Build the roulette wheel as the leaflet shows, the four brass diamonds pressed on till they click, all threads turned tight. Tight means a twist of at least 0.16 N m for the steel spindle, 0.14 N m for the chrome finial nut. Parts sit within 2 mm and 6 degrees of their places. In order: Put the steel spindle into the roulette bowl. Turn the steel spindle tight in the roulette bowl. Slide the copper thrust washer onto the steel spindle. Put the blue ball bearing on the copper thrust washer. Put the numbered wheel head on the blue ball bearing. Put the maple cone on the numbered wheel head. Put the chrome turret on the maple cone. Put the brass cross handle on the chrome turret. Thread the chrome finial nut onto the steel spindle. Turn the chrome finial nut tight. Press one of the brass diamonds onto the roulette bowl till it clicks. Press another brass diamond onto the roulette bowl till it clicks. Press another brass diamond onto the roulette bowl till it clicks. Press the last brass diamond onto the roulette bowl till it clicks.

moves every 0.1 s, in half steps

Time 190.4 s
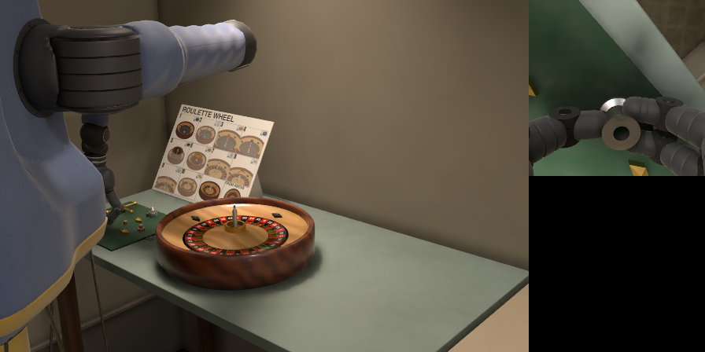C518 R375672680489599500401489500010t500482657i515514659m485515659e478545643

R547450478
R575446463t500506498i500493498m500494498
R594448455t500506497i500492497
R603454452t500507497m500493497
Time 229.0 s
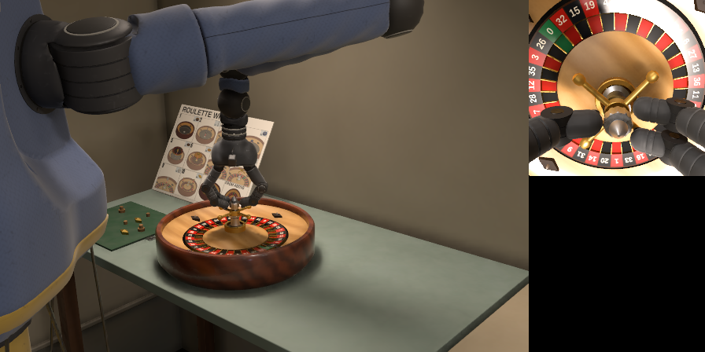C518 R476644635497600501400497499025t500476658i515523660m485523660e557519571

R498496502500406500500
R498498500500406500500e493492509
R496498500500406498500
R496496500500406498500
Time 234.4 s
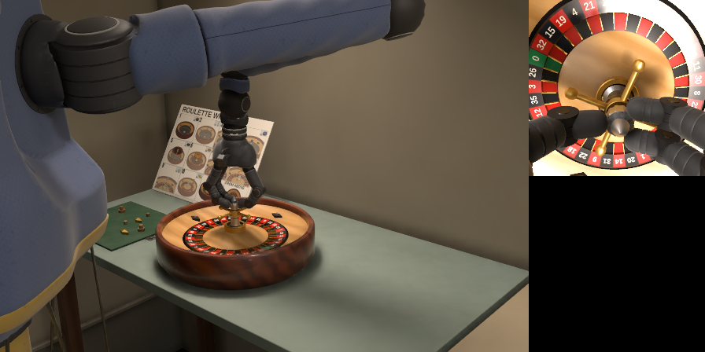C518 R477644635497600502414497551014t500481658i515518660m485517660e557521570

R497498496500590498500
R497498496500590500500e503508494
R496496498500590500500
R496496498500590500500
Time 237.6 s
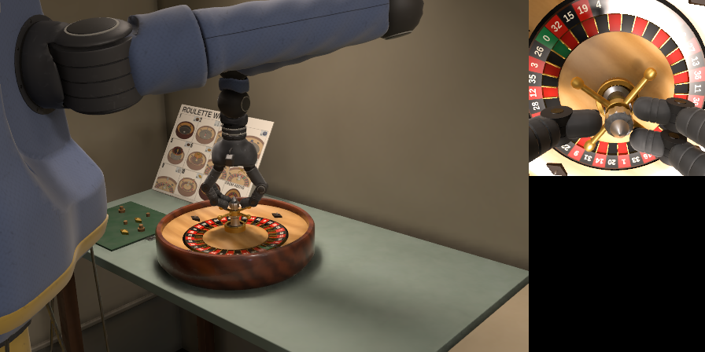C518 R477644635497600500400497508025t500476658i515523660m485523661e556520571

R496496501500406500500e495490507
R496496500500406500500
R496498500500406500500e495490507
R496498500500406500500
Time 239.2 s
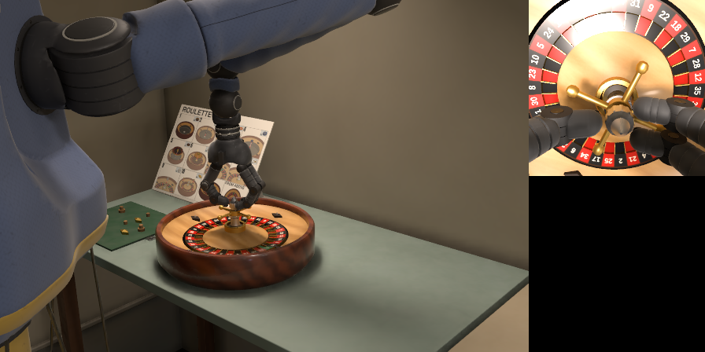C518 R476644635503600499596497472025t500476658i515523660m485523661e550509579

R499498496500406498500
R498496498500422500500e503494492
R496496498500458500500
hold
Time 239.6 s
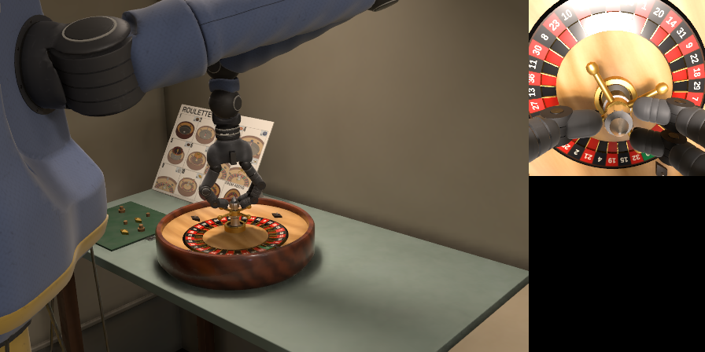C518 R476644635504600501597496525025t500476658i515523660m485523661e550507579

R498498498
hold
Rt500505501i500495500m500494500
hold
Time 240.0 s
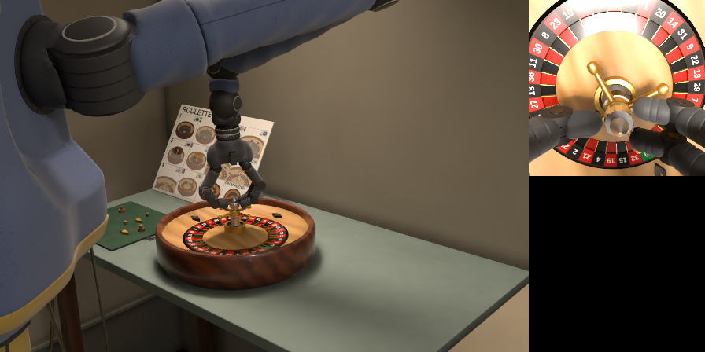C518 R476644635504600501597496526023t500477659i515522660m485522661e550508579

Rt500505500i500495500
Rt500499500i500495500m500494500
Rt500502498i500497498m500497498
Rt500507495i500494496m500494496
Rt500512493i500492495m500492495
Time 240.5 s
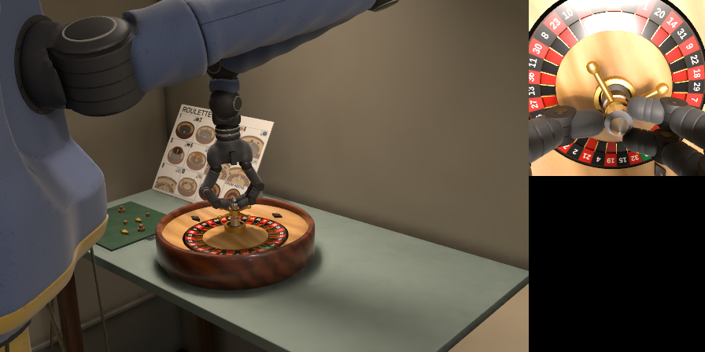C518 R476644635504600501597496525016t500479659i515518660m485516660e550508579

Ri500492496
R496496500500514500500t500512494i500490496m500491496
R496496500500552500500
R498496500500582500500e502510500
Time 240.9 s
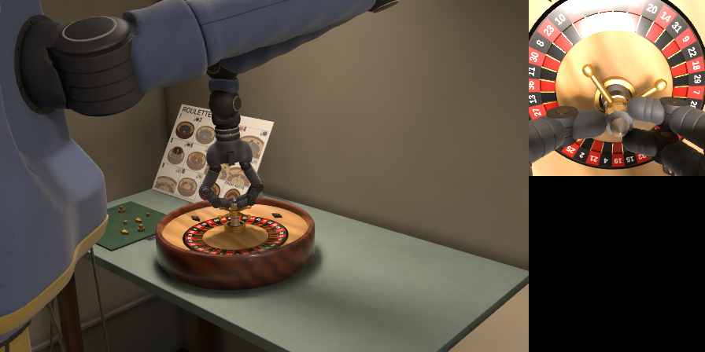C518 R476644635504600501600496508014t500480658i515518660m485516660e550508579

R498496502500592500500i500490495
R498496502500594500500e507512495
R498496500500596500500
R500496500500596500500e507514493
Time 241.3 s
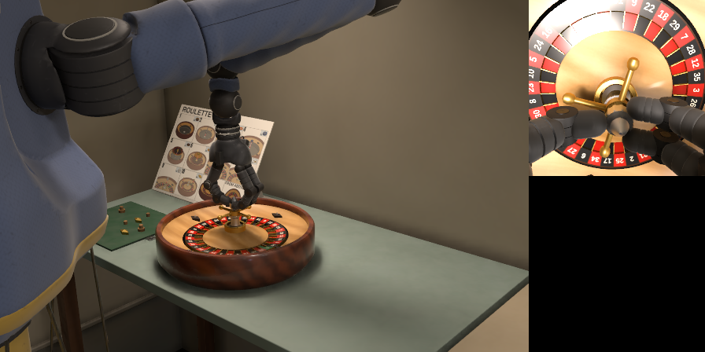C518 R476644635504600498580496440014t500480658i515518660m485516660e550510580

R500496500500596500500
R500496500502598500500e510518487
R500496500502598500500
R500496500500598500500e512514483
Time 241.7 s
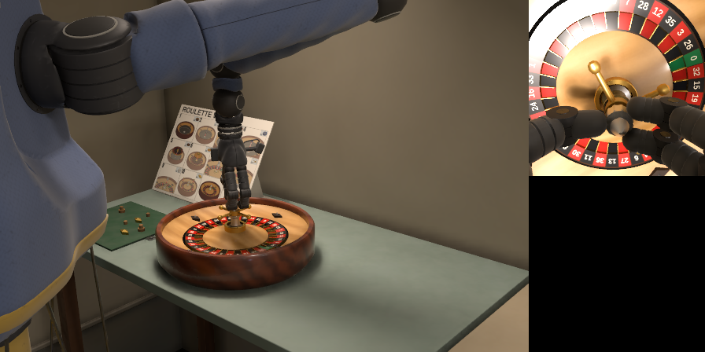C518 R476644635501600496518496402014t500480658i515518660m485516660e552513578

R500496498500598500500
R500496498500598500500e515516478
R500496498502598498500
R500496498502596498500e515516478
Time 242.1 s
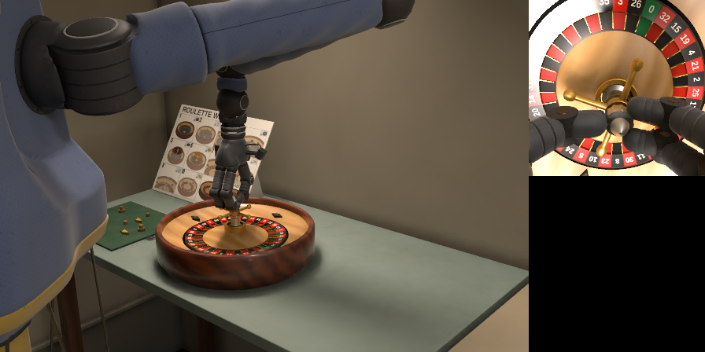C518 R476644635498600496454496411014t500480658i515518660m485516660e554516575

R500498496500594500500
R500498496500594500500e513514479
R500496496500594500500
R499496496500594498500
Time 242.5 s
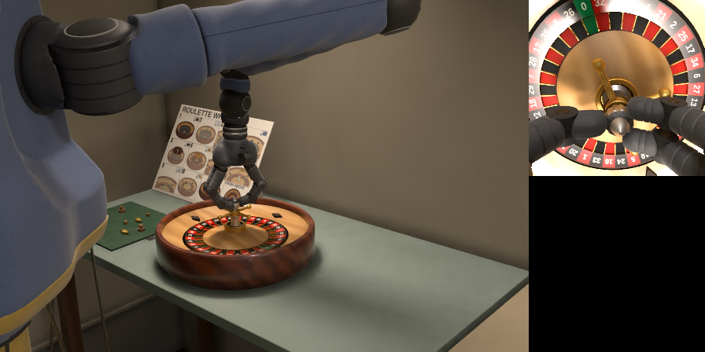C518 R477644635496600499404495473014t500480658i515518660m485516660e556519571

R499498496500594498500e510512485
R499498496502594498500
R497498496500592498500e507510491
R497498496500590500500
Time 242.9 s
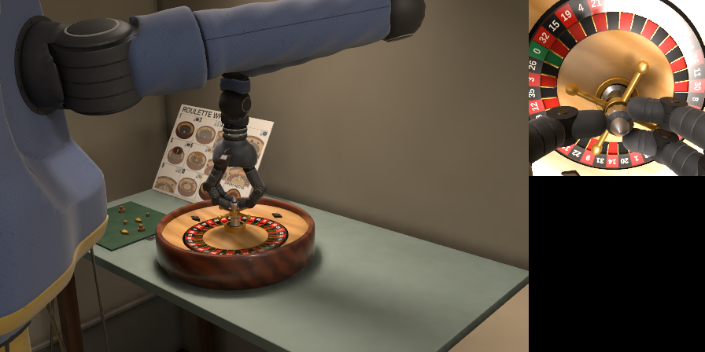C518 R477644635496600502410496543014t500480658i515518660m485516660e557521569

R497498496500590500500e503508494
R497496496500590498500
R497498496500590498500
R496498498500590500500e500506500
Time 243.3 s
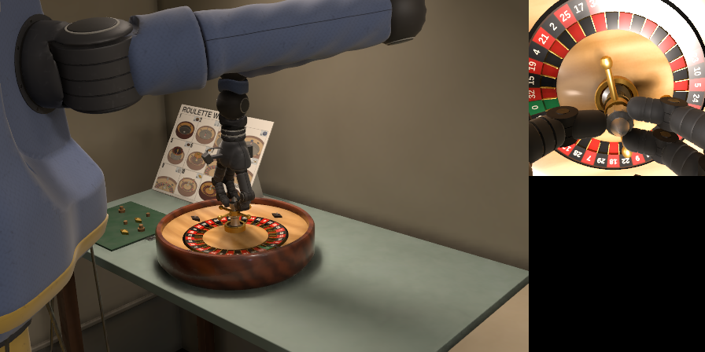C518 R477644635498600504450496587014t500480658i515518660m485516660e558523569

R496498498500590500500t500511495i500489494
R494496497500590498500
R496498498498566500500e497502506
R496498498498528500500
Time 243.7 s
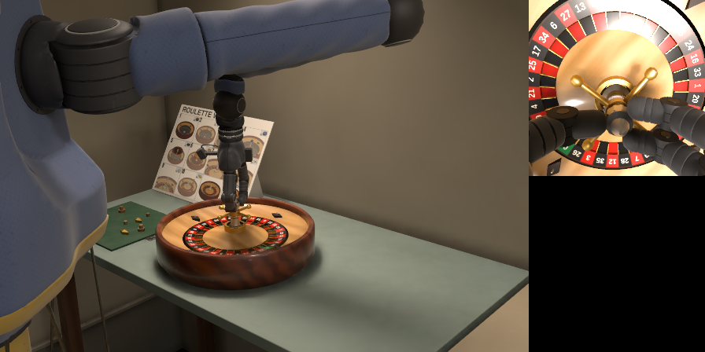C518 R476644635500600504518496598014t500480658i515518660m485516660e557523570

hold
R498496498500500500500
Rt500510495i500490495
Rt500505498i500495498m500496498
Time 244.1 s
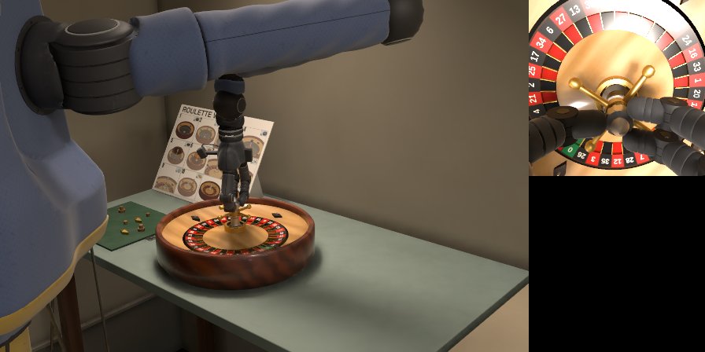C518 R476644634500600504521496598015t500480659i515518660m485516660e557523571

Rt500499500i500499500m500500501
Rt500498500i500502500m500502500
Rt500497500i500503500m500503500
Rt500497499i500504499m500504499
Rt500497500i500504500
hold
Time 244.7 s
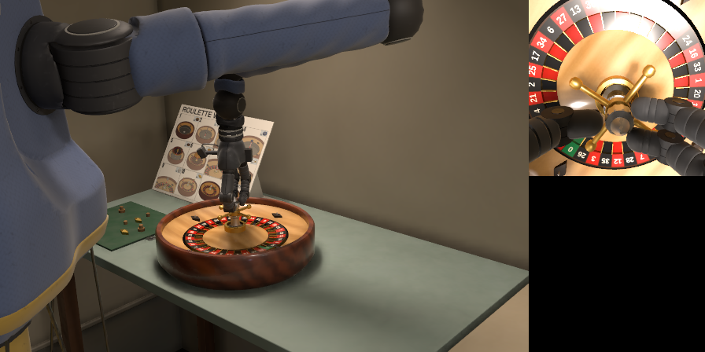C518 R476644634500600504521496598022t500476658i515521660m485520660e557523571

R496498500i500501500m500503500
hold
hold
R498498498500476500500t500501500
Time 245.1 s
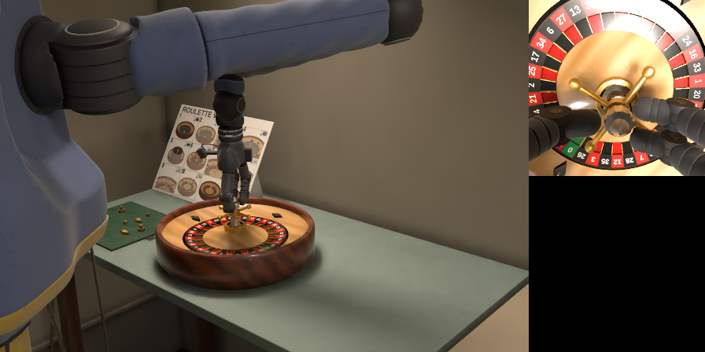C518 R476644635500600504521496598026t500475659i515523660m485523660e557523571

R498498498500440500500
R500496498500416500500e503498490
R498496498500410500500
R498496500500410500500
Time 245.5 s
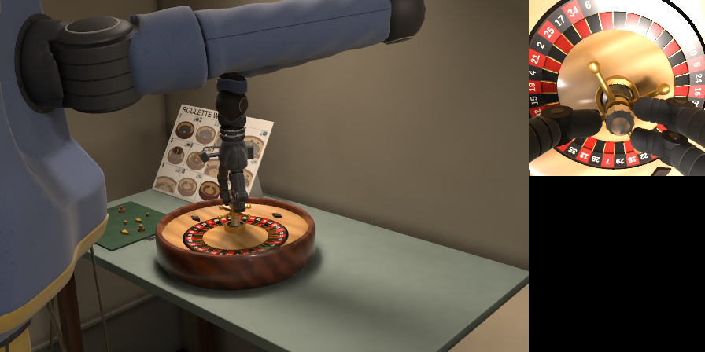C518 R477644634498600503465496594025t500476659i515523660m485523660e558523570

R498498500500410500500e503498492
R498498500500410500500
R498496500500410500500e500494498
R498496500500408500500
